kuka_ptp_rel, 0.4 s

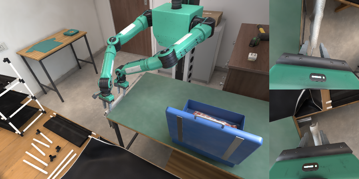R joints 78 10 -101 46 -96 61 -148, 798 -88 744, 20 5 -98, 14 -99 -2, 42. L joints 84 -3 -112 69 83 -61 89, 621 -124 744, 15 -7 -99, 20 -97 10, 41. Torso joints 588. Base. Camera 1192 694 1610, -50 -57 -65, -68 73 -11

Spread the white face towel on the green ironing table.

R: PTP_REL {A1 -1.98, A2 -1.21, A3 -0.18, A4 -2.83, A5 -0.21, A6 -1.68, A7 -1.27}
L: PTP_REL {A1 -2.31, A2 -0.53, A3 -0.55, A4 -1.91, A5 -1.41, A6 1.17, A7 -0.43}
